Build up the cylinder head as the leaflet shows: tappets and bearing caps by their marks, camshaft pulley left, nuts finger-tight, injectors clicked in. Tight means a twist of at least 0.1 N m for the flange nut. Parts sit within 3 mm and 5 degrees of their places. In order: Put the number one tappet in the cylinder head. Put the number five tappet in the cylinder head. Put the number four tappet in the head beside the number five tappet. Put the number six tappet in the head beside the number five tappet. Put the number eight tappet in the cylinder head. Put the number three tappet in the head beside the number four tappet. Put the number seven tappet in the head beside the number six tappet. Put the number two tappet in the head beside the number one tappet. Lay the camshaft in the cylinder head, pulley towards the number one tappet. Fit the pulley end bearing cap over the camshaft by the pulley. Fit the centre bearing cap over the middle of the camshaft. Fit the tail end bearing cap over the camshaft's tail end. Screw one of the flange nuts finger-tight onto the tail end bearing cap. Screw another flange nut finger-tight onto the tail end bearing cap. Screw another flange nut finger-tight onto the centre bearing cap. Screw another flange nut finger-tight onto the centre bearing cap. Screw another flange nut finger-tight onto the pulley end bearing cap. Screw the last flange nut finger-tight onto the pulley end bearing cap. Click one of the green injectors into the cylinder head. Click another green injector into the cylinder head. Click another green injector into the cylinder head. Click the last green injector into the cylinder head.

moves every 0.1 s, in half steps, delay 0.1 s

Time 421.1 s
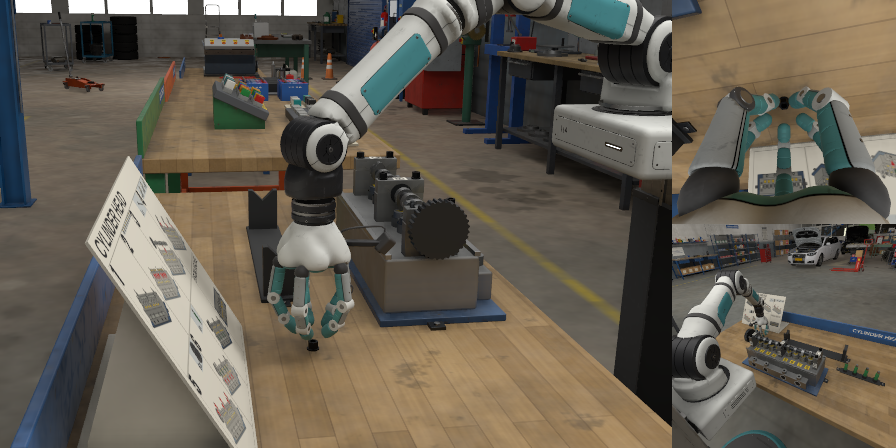C515 R496608510500600500419500441030t500478647i522493647m514519646r486519647l478493647e567490559

R503518501t500505500i495502500m497496500r503496500l505502500
R501514504t500505500i495502500m497496500r503496500l505502500
R501508504t500505500i495502500m497496500r503496500l505502500
Rt500505500i494502500m497496500r503495500l506502500
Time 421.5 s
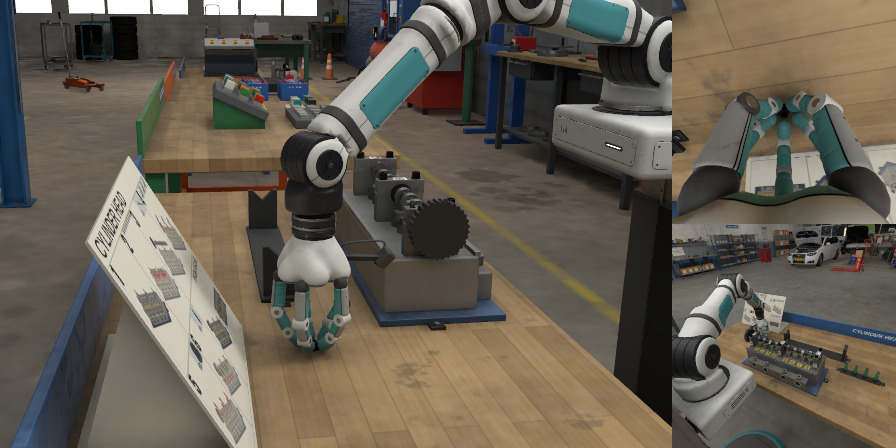C515 R496613510500600500419500441019t500484647i517495647m511515647r489514647l483495647e566493559

Rt500505500i494502500m497496500r503495500l506501500
Rt500502500m497495500r502497500
Rt500504497i494502496m497495496r504495496l506502496
R501496502500498500500t500508494i489504492m494491493r507491492l510504492
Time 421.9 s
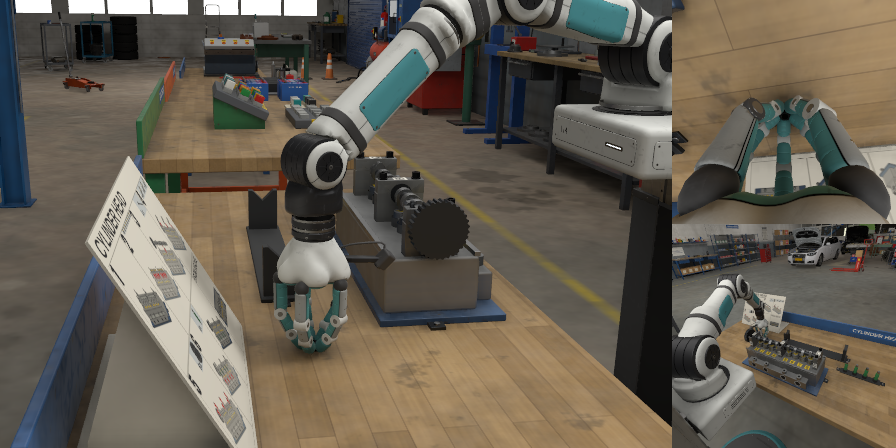C515 R496613510500600500419500441012t500487648i513496648m508512648r491512648l487496648e566493559

R503478503500492500500t500510494i486504491m492490492r509489491l513505491
R506454504500480500500i486504491m492490492
R513428512500456500500t500509495r508489492l513504492
R523414522500430500500r507488492
